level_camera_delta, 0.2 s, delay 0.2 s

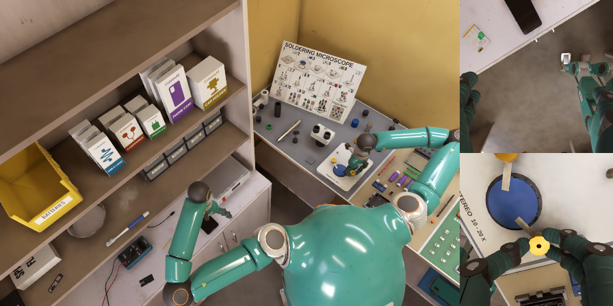R 427 1305 715, -1 100 0, 87 1 50, 13, tips 0 -15 145, 12 15 146, -12 16 147. L -178 1146 451, 0 100 0, 98 0 19, 126, tips 0 75 145, 12 -74 147, -12 -74 147. Base. Camera 1350, -8 84 54, 100 9 0

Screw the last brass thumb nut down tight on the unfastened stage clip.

R501502502499597500487t500526486i500481492m500477490 L500500500 B500500500
